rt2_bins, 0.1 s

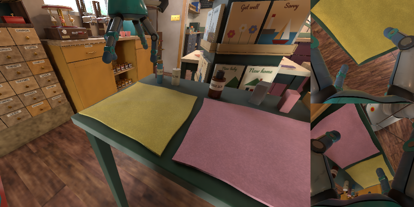R 296 -51 213, 0 0 -100, -30 95 0, 93, tips 0 -55 123, 96 0 108, 0 51 123, -96 0 108. L 378 275 137, 0 0 -100, 29 -96 0, 92, tips 0 55 124, 96 0 109, 0 -51 123, -96 0 109. Base. Head 34 32. Camera 151 50 193, 70 48 -53, 56 -83 0

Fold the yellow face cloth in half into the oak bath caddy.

0 132 134 124 130 128 143 100 128 130 128 128 128 128 128 126 128 128 128 128 128 132 127 129 128 142 101 128 126 128 128 128 128 128 131 128 128 128 128 128 128 128 128 128
